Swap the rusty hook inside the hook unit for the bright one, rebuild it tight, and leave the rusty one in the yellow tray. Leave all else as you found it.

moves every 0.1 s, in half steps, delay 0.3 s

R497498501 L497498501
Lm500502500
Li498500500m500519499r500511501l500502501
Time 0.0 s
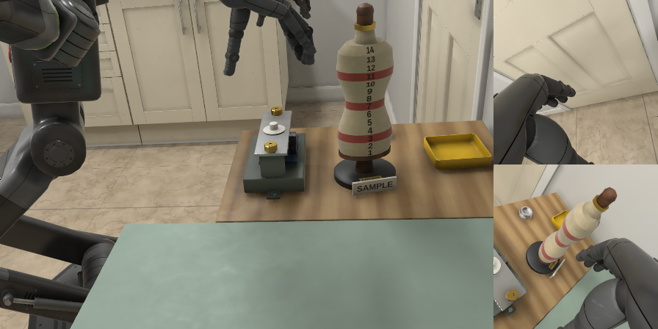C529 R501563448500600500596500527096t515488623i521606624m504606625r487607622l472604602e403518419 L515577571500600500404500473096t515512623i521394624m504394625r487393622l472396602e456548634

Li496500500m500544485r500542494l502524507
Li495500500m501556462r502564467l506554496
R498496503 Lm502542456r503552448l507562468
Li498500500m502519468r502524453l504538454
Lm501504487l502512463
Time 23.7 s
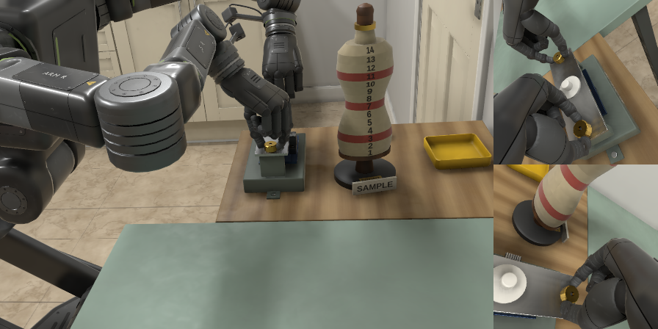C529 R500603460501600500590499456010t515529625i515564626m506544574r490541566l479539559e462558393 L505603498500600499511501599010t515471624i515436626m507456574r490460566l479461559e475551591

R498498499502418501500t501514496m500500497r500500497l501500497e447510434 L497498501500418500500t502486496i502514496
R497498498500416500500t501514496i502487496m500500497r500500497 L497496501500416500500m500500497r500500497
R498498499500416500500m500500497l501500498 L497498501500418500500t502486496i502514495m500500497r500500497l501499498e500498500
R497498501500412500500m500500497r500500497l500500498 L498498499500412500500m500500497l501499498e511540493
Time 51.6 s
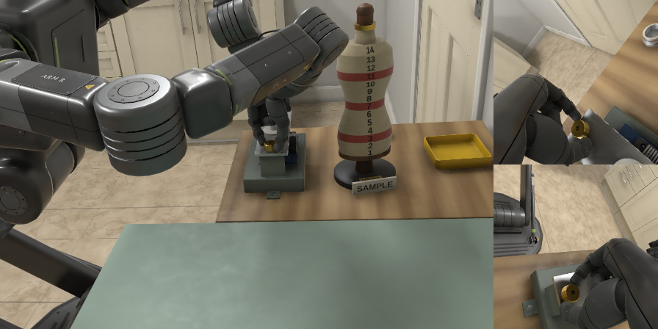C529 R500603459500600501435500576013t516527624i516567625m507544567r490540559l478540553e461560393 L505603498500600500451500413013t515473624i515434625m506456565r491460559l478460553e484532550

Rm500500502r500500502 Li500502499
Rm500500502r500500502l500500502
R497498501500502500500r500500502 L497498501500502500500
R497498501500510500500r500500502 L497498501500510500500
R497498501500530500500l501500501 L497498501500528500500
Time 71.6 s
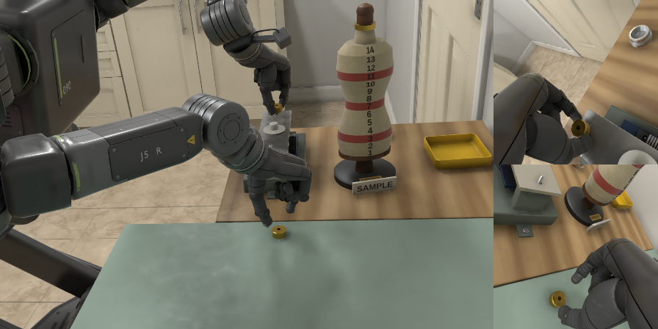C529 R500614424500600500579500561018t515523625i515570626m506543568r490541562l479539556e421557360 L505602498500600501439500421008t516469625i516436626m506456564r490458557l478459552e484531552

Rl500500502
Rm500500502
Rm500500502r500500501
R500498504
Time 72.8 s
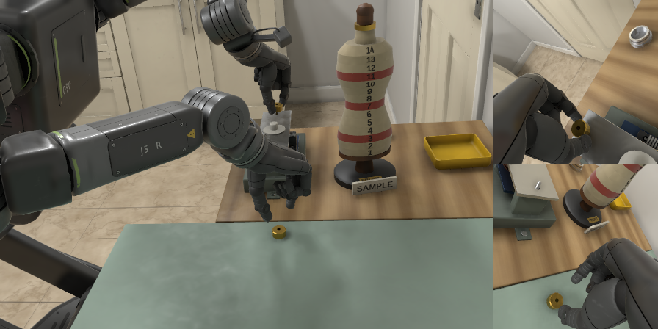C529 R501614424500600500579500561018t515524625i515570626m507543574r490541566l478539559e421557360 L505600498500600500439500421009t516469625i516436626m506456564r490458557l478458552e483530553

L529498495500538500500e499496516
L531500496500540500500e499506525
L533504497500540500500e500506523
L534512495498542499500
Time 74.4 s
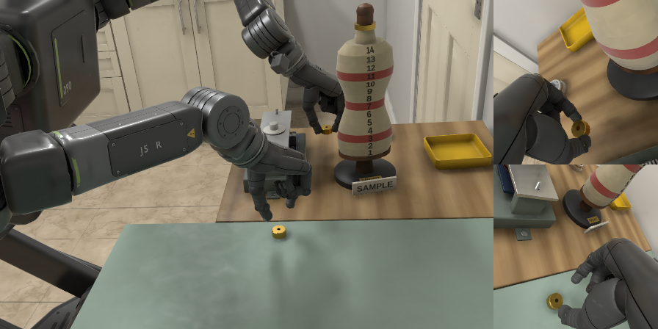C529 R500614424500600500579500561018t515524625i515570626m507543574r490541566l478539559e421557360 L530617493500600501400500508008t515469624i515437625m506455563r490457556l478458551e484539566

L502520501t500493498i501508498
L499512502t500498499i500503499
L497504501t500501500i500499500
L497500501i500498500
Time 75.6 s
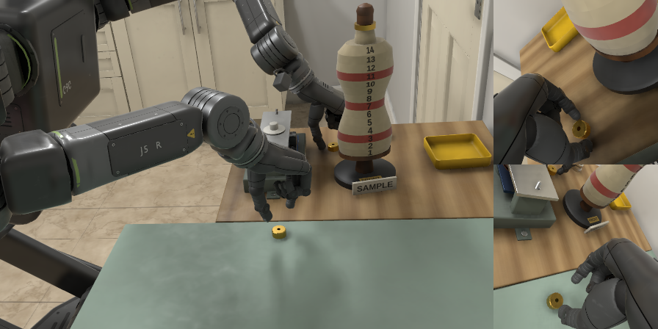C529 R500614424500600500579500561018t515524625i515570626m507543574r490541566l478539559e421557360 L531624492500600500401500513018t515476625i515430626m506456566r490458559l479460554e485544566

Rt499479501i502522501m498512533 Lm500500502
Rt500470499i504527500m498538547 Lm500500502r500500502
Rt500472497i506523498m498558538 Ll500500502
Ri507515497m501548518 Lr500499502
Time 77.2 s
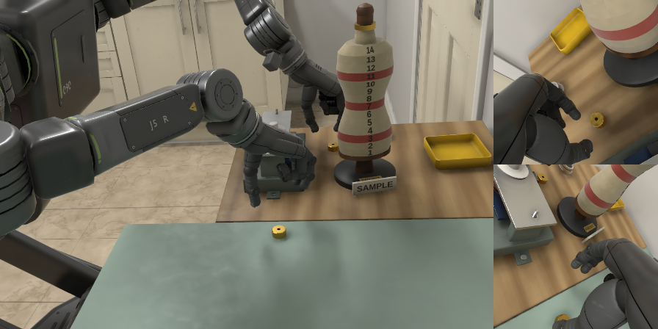C529 R501609437501600500589500546066t515507625i524587625m506589626r490541566l478539559e430555365 L527613501501600500402501522016t515475625i515431626m507457574r490460566l479461559e479536578

R502464600500540500500t500509500i500488500m500488500e599482580 L449448590502528501500
R501464597500540500500t500508500i500499500m500494500e596480592 L450448592502528501500
R502466595500540500500t500503500i500503500m500495500e590478601 L450446592501528503500
R502464595500540500500t500500499i500498500m500498500e584478611 L450448592500530500500
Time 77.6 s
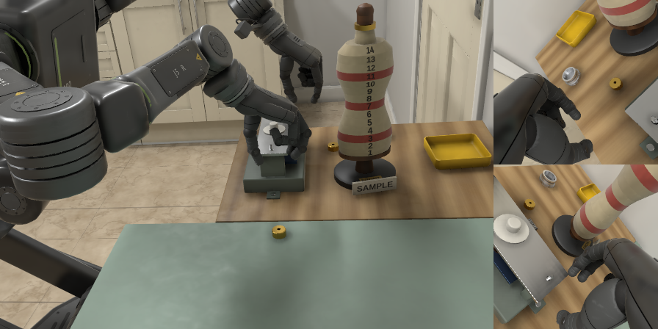C529 R502603456500600500598500521038t515520625i524573626m506574626r490541566l478539559e448553377 L517604519501600500408501539016t515475625i515432626m507457574r490460566l479461559e466532599

R501468585500536500500t501504499i500492499m500496499r500500499e568478603 L454456582500528500500
R500474568500528500500t500502500i500497500m500499500r500499500e549484584 L461470570500522500500
R499484539500518500500t500501500i500499500m500498500e527488555 L474484545502514501500
R499492516t500505499i500498499m500497499r500500499l501501499 L487494520
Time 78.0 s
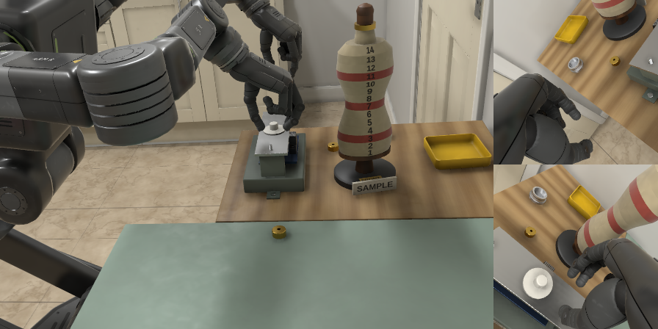C529 R502597474500600500600500496030t515524624i524570626m506569625r490541566l478539559e463548396 L508595536501600500417501556016t515475625i515432626m507457574r490460566l479461559e447534616

Rt500499500i500499500m500500499r500501500l501500500 L496496502
Rt500499500m500501500
Rr500500501l500500501
hold
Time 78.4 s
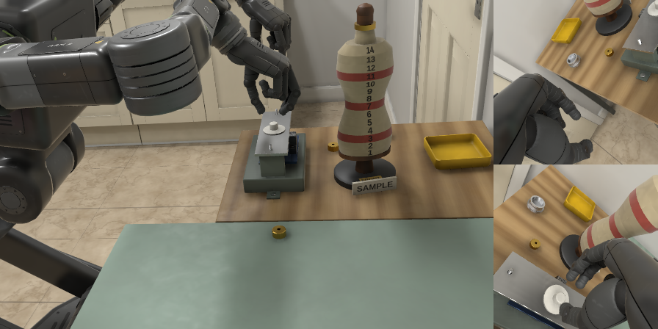C529 R502595479500600500599500488024t515528624i524567625m506566624r490540565l479539559e467547403 L505593542500600500421500561016t515475625i515432626m507457574r490460566l479461559e440537620

R497498501
R497498498 L497496498
R498500496 L498496496
hold
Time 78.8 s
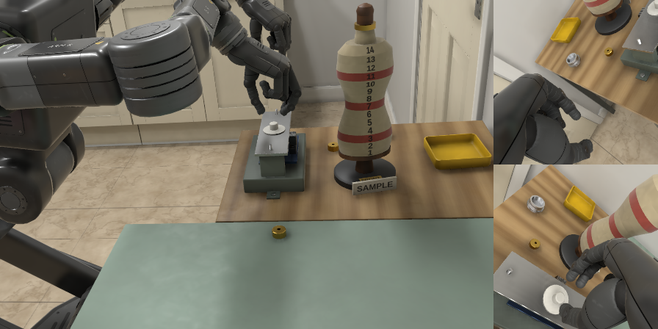C529 R502595479500600500599500488028t515526624i524569625m506568625r490540566l479539560e467547403 L505593542500600500420500561016t515475625i515432626m507457574r490460566l479461559e440537620

hold
hold
R498512499501500498500
R497528501
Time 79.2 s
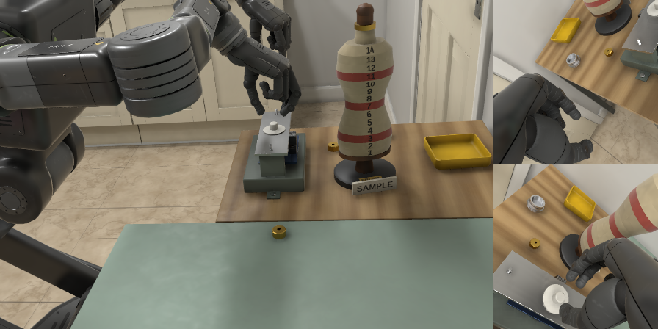C529 R502595479500600500599500488028t515525624i524569625m506568625r490540566l479539560e467547403 L505593542500600500420500561016t515475625i515432626m507457574r490460566l479461559e441537620

R497538501
R498534499
R497520498
hold
hold
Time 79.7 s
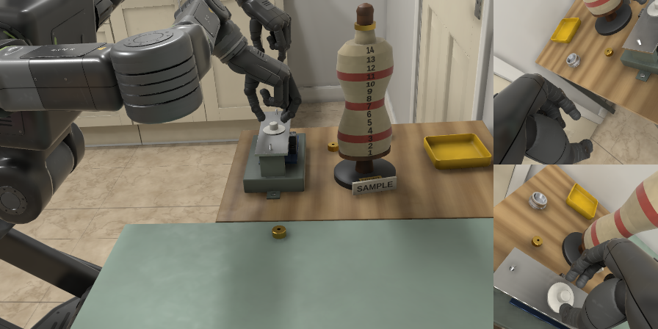C529 R502600479500600500599500488028t515525624i524568625m506568625r490540566l479539560e467551403 L505593542500600500420500561016t515475625i515432626m507457574r490460566l479461559e441537620

R498498499t500502500i500497500m500497500
Rt500504500i500495500m500495500
Ri500495500
Rt500504500i500495500m500495500
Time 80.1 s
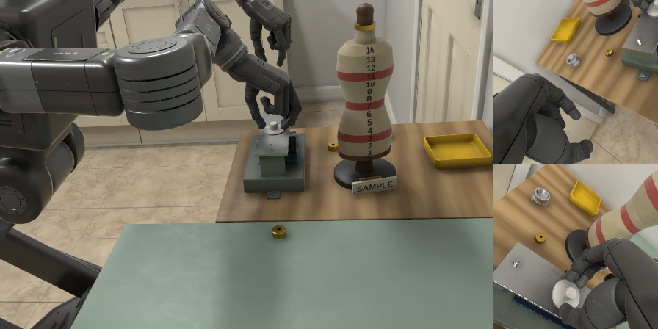C529 R502602479501600500599500488027t515526624i524568625m506568625r490540566l479539560e467551403 L505593542500600500420500561016t515475625i515432626m507457574r490460566l479461559e441537620

Rt500503500i500495500m500495500
Rt500503500i500495500m500495500
Rt500503500i500494500m500495500
Rt500503500i500494500m500495500
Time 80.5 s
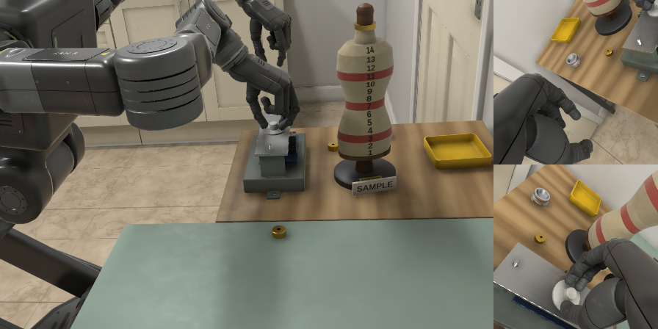C529 R502602479500600500599500488016t515530624i524562626m506561625r490540566l479539560e467551403 L505593542500600500420500561016t515475625i515432626m507457574r490460566l479461559e441537620

Rt500504501i500494500m500499500
Rt500502499i499498499m500498499
Rt500507498i499497498m500496498r500500498l500500498
Rt501510496i498495497m500494497r500500497
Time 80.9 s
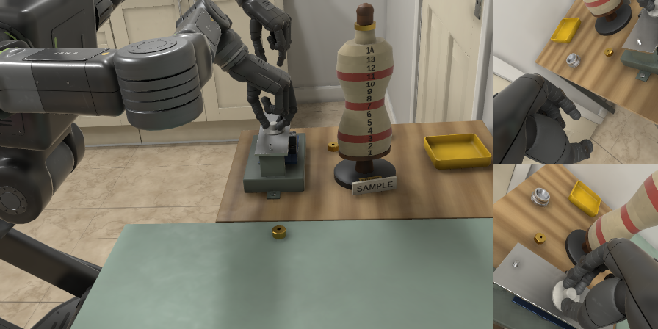C529 R502602479501600500599499488010t515532625i524556626m506558626r490540566l479539560e467551403 L505593542500600500420500561016t515475625i515432626m507457574r490460566l479461559e441537620

Rt501508498i499496498m500496498l501500497
R498492499t501509498i499494499m500494498r500500497
R498486499r500500497l501501497
R498480499i499494498
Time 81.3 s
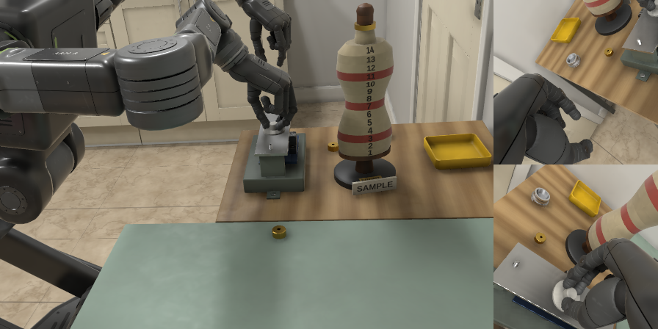C529 R502602479500600500599500488008t515534624i524556625m506557625r490540564l479539558e467551403 L505593542500600500420500561016t515475625i515432626m507457574r490460566l479461559e441537620

R499476497t501511496i498494497m499494497r500500497l500500498
R498476499t501513496m499493497l500500498
R498476499i498494498r500501497l500500498
R498482499l500501498
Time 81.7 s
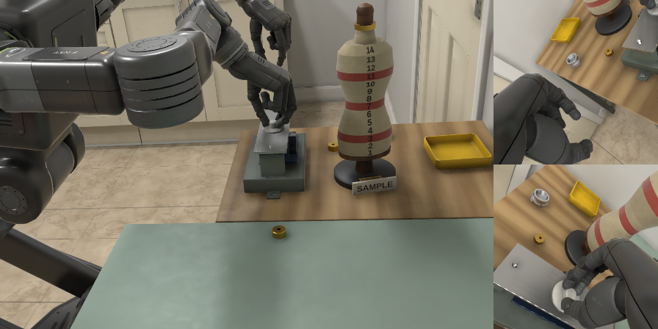C529 R502600479500600500599500488008t516533625i524556626m507557626r490540561l479540555e467550403 L505593542500600500420500561016t515475625i515432626m507457574r490460566l479461559e440537620

Ri499493498r500501498l500501498
hold
Rm500493496r500501498l500501499
hold
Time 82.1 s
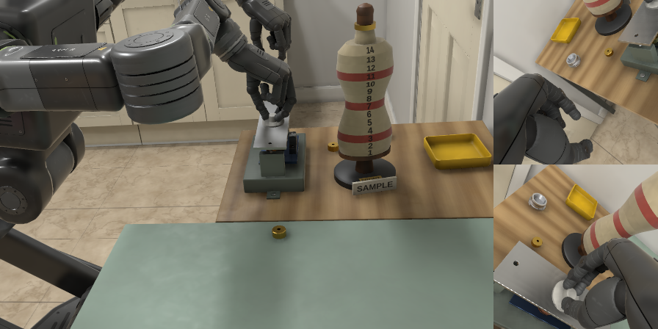C529 R502597479500600500599500488008t515534624i524556626m506557626r490541558l479541552e467549403 L505593542500600500420500561016t515475625i515432626m507457574r490460566l479461559e440537620

R497496498
Rr499501499
hold
hold
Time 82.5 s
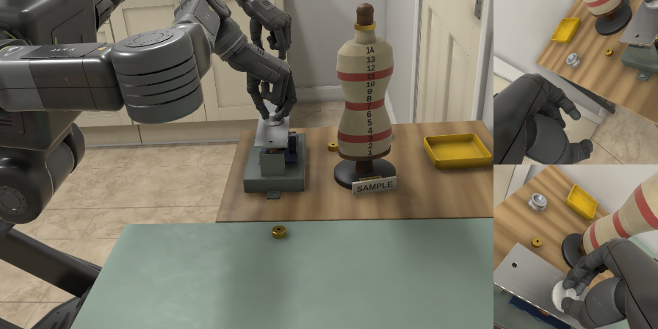C529 R502597479500600500599500488007t515534624i524556626m507557626r490542556l478542551e467549403 L505593542500600500420500561016t515475625i515432626m507457574r490460566l479461559e440537620

hold
hold
hold
hold
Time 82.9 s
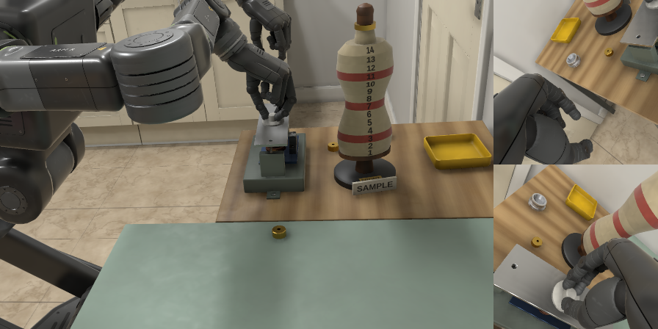C529 R502597479500600500599500488007t515534624i524556626m507557625r490543556l478542551e467549403 L505593542500600500420500561016t515475625i515432626m507457574r490460566l479461559e440537620

R495480490e495486492
R491468476e488478478
R482468442e470482446
R472482409500502500500e449494415
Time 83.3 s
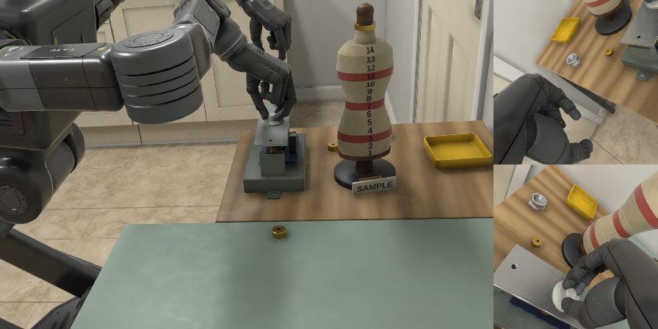C529 R502597479500600500599500488007t515534624i524556626m507557626r490543556l478542551e467549403 L505593542500600500420500561016t515475625i515432626m507457574r490460566l479461559e440537620

R464494384e431506396
R461496377e415506391
R459498376e403508395
R461500377e391510402
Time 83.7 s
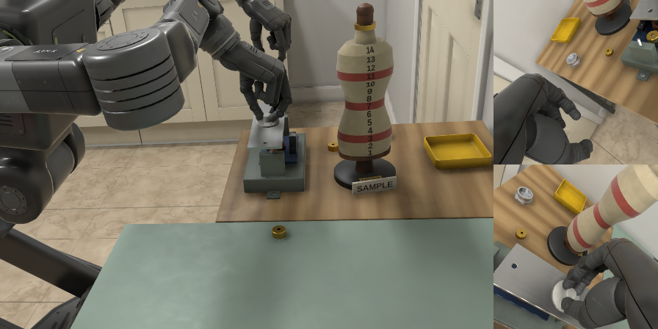C529 R498593465501600500599499487007t516534624i524556626m507557625r490543556l478542551e458547389 L505593542500600500420500561016t515475625i515432626m507457574r490460566l479461559e440537620

R462510380e381516407
R463524381500502500500e375524420
R464536384e369526430
R465542386e367524446
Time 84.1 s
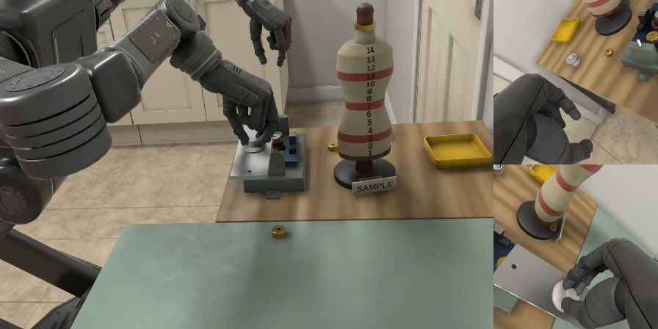C529 R491594441501600500599499487007t515534624i524556626m507557625r490543556l478542551e439549370 L505593541500600500420500561016t515475625i515432626m507457574r490460566l479461559e440538620

R463544385e362518457
R465544386500502500500
R464544388
R465544389
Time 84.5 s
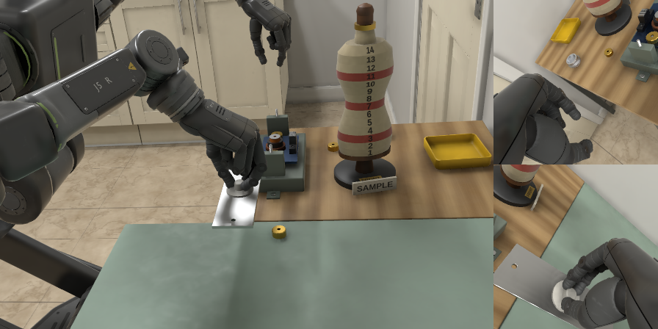C529 R485602420501600500599499486007t515534624i524556626m507557625r490543556l478542551e413554358 L505593541500600500420500561016t515475625i515432626m507457574r490460566l479461559e440537620

R467542395
R470540404
R478534432
R487530464
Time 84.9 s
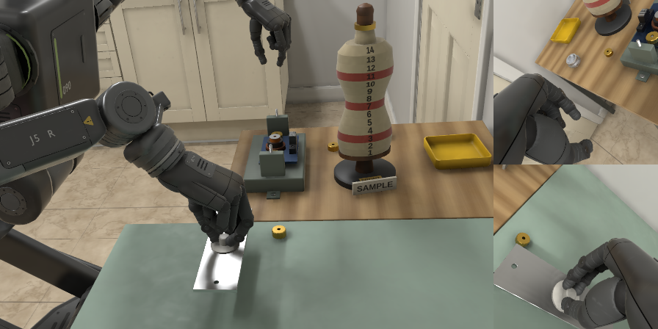C529 R479612399501600500599500485007t515534624i524556626m507557625r490543556l478542551e390555355 L505593541500600500420500561016t515475625i515432626m507457574r490460566l479461559e441538620

R496526488
R498524499t501510497i499496499m499495498
R499514502t500503499i500499499m500498499
R499504502t500499500i500501500m500501500
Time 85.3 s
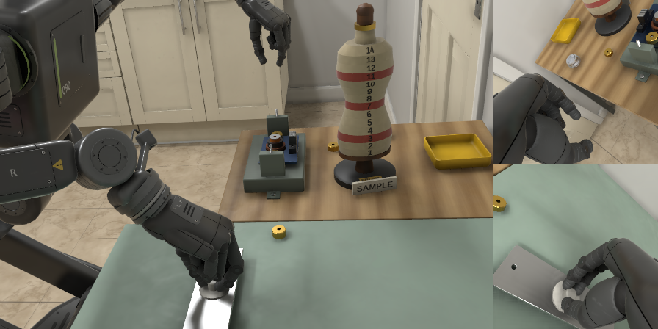C529 R476618389501600500599500486007t515534624i524556626m507557625r490543556l478542551e383555356 L505593541500600500420500561016t515475625i515432626m507457574r490460566l479461559e441537620

Rt500499500i500501500
R499496502t500498500i500502500m500502500
R499484502t500498500i500502500m500503500
R499470502t500495500i500507500m500507500r500499501l500499501
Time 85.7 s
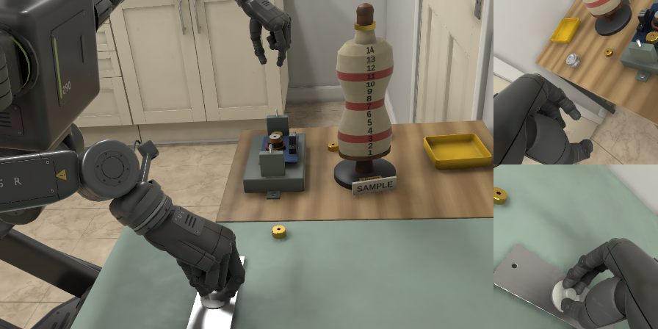C529 R476621389501600500599499485011t516532625i524557626m507558626r490543556l478542551e383555356 L505593541500600500420500561016t515475625i515432626m507457574r490460566l479461559e441537620

R499460502t500493500i499511500m500509500r501497503l500500503
R499462502t500495500i499509500r500498506l500499503
R500474500t500498500r500499504l501498506
Rr500500503
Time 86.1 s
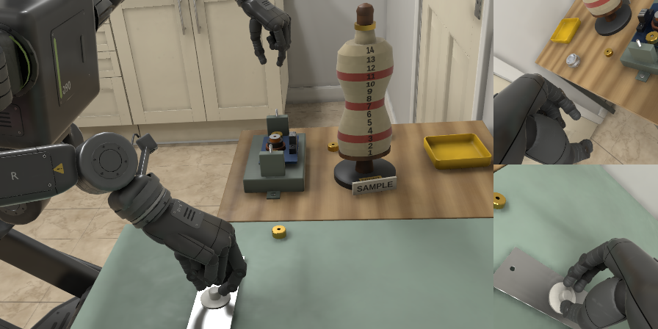C529 R476616389501600500599499485022t515527625i524564626m507565626r490541557l478541552e382554356 L505593541500600500420500561016t515475625i515432626m507457574r490460566l479461559e441537620

Rr500501504l500500503
Rr500500504l500500502
Rr500501503
Rr500500502
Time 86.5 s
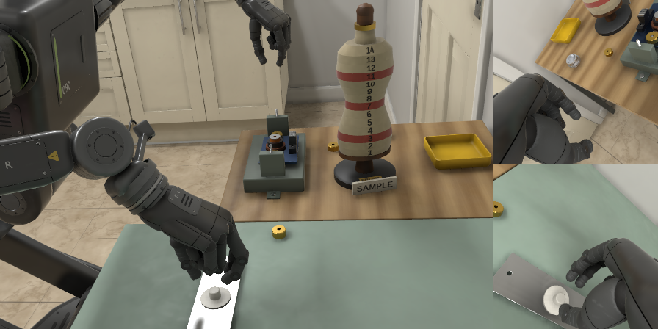C529 R476613389501600500599499485028t515525625i523569626m507568626r490540562l478539558e382554356 L505593541500600500420500561016t515475625i515432626m507457574r490460566l479461559e441537620

Rl501500501
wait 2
Rt500499500i500502500m500499499
Rt499491502i499511502m499490493
Rt499478502i496524502m498480478
Rt500469499i494531498m499479463
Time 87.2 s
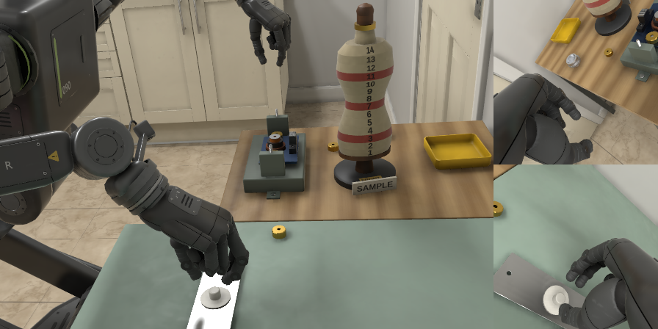C529 R476613389501600500599499485028t515525625i523569626m507568626r490540566l479539560e382554356 L505593541500600500420500561016t515475625i515432626m507457574r490460566l479461559e441537620

Rt501472497i494525496m501488461
Ri495513496m501495472
Rm500498489
Rm500499494
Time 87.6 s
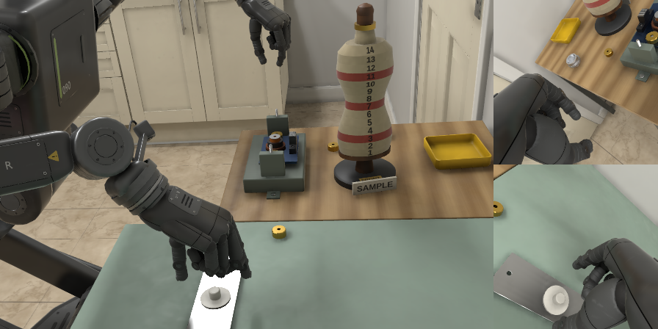C529 R476613389501600500599499485060t515496625i518598626m506545589r490540566l479539560e382554356 L505593541500600500420500561016t515475625i515432626m507457574r490460566l479461559e441537620

hold
R502496508500498500500t500508501i500495501
R507492526500492500500t500514501i500490501
R517486553500484500500t500515501i500488501
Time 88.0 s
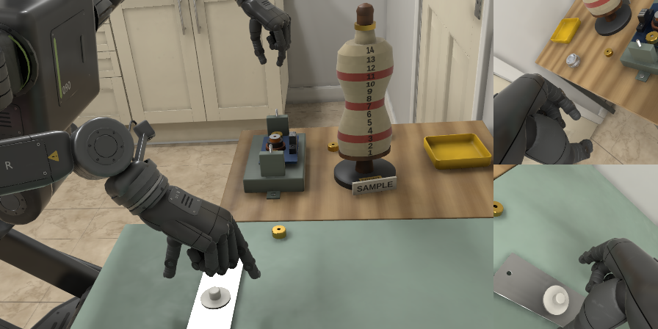C529 R476613389501600500599499485071t515488623i515605624m506544575r490540566l479539560e382554356 L505593541500600500420500561016t515475625i515432626m507457574r490460566l479461559e441537620

R524480583500474500500t500512500i500487500
R531476606500468500500t500512500i500487500
R534472615500464500500t500513500i500487500e596502501
R535472618500464500500t500512500i500487500e606496507
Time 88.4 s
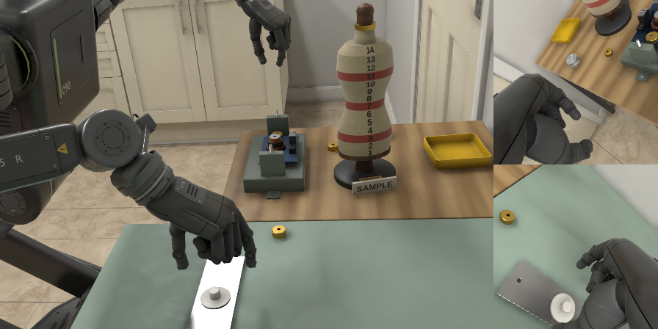C529 R478612397500600500600500494049t516504625i515592625m506544574r490540566l479539560e388555355 L505593541500600500420500561016t515475625i515432626m507457574r490460566l479461559e441537620

R535470618500462500500t500503500i500496500
R534472620500462500500t500498500
R534470620500462500500t500502500i500497500
R534472620500464500500
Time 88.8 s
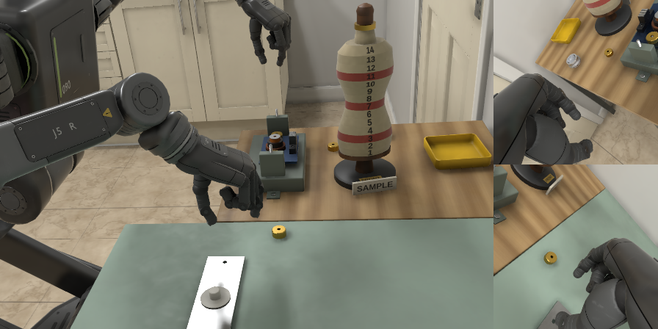C529 R485607419500600500598500518028t515517625i515577625m506544574r490540566l479539560e407555357 L505593541500600500420500561016t515475625i515432626m507457574r490460566l479461559e441537620

R534472620501464498500t499500500i500499500e611486548
R536476621503462499500t500505499i500495499r500500499l500500499e607484555
R536484621503462499500t500501500i500499500r500499500l500499500e603486562
R534494620500462500500t500504500i500497500r500499500l500499500
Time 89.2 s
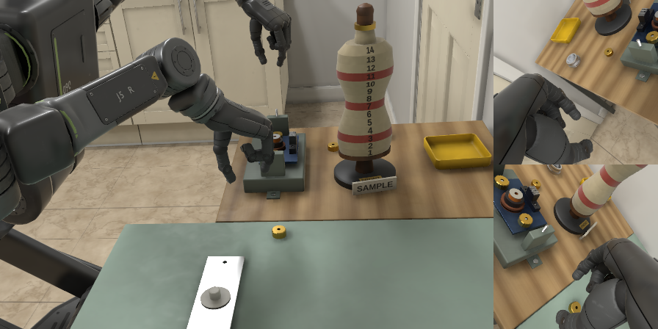C529 R491602442500600500591500541027t515518625i515575625m506544574r490540566l479539560e429554364 L505593541500600500420500561016t515475625i515432626m507457574r490460566l479461559e441537620

R532504619500462500500t499500500i500501500r500500501l500500501
R532510612501464498500
R525518593501470498500t500499500
R518520565501480498500
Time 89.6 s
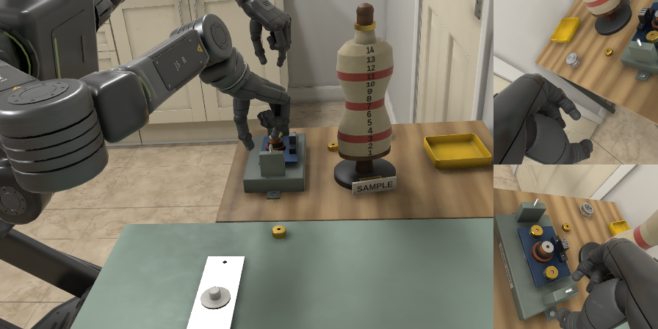C529 R498600465500600500578500563023t515520624i516573625m506544574r490540566l479538560e448552377 L505593541500600500420500561016t515475625i515432626m507457574r490460566l479461559e441537620

R508512533
hold
hold
hold
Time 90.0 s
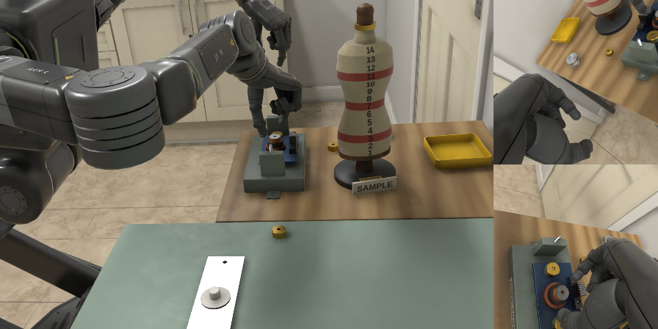C529 R502604479500600500568500574024t515520624i516574625m506544574r490540566l479539560e458554387 L505593542500600500420500561016t515475625i515432626m507457574r490460566l479461559e440538620

hold
hold
R498498496
hold
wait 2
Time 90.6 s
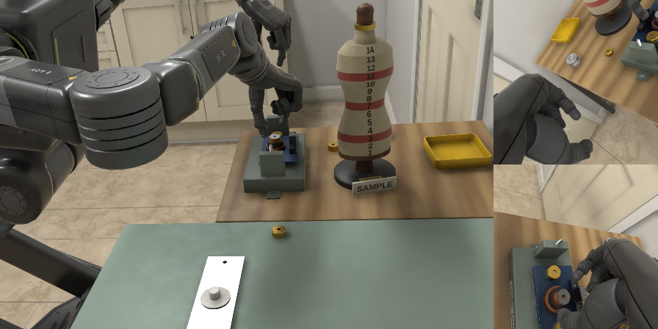C529 R502604479500600500568500573024t515519624i516574625m506544574r490540566l479539560e458555387 L505593542500600500420500561016t515475625i515432626m507457574r490460566l479461559e440538620

R498514499500498500500
R497530501e501510503
R497540501500498500500
R497532501
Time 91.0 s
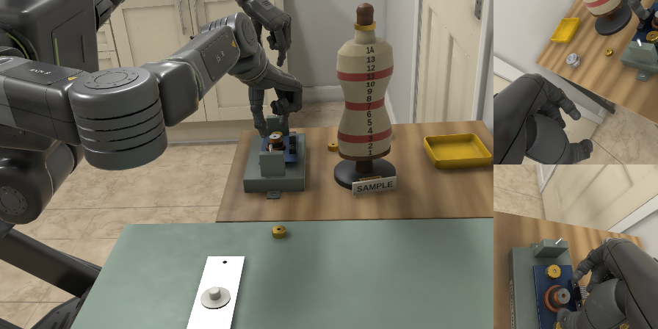C529 R502604479500600500568500574024t515519624i516574625m506544574r490540566l479539560e457555387 L505593542500600500420500561016t515475625i515432626m507457574r490460566l479461559e440538620

R498522499
hold
hold
Rt500503500i499499501
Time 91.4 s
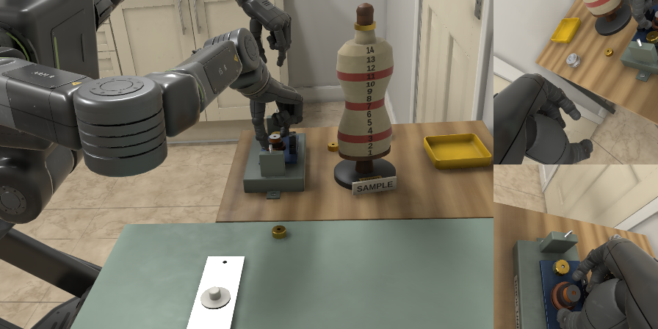C529 R502611479500600500567500574024t515519624i516574625m506544574r490540566l479539560e457558387 L505593542500600500420500561016t515475625i515432626m507457574r490460566l479461559e440537620

Rt500505500i499497501
Rt500505500i500496500
Rt500504500i500494500
Rt500504500i500494500
Rt500504500i500495500
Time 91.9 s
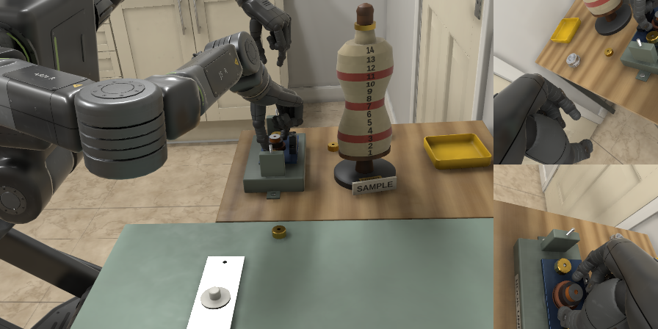C529 R502611479500600500567500574019t515524624i515572626m506544574r490540566l479539560e457558387 L505593542500600500420500561016t515475625i515432626m507457574r490460566l479461559e440537620

Rt500504500
Rt500503499i500495499r500500499l500500499
Rt501507498i501491498m500500498r500500497l500500498
Rt501511497i502487496m501500497l501500497
R497496498r500500497
